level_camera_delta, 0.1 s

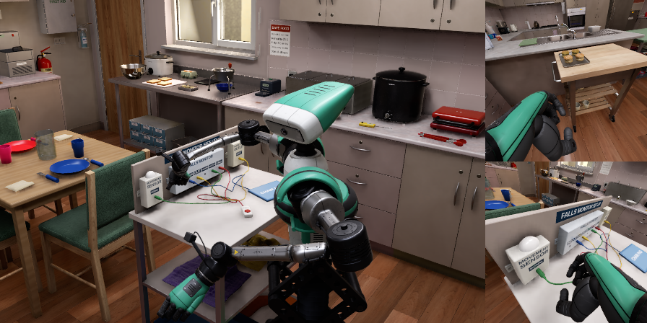R -308 847 1837, -41 91 7, 24 4 97, 13, tips 17 28 107, 17 67 108, 6 44 74, -10 40 66, -22 39 59. L -192 833 1014, -43 86 27, 53 0 85, 13, tips 17 -27 107, 17 -67 108, 7 -44 74, -10 -41 66, -21 -39 60. Base. Camera 998, 0 37 93, 100 -1 0

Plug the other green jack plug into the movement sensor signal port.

R504497497504497499501t500500500i499500500m500500500r500500501l500500500 L500500500500500500499t500500500i501500500m500500500r500500500l500500500 B500500500
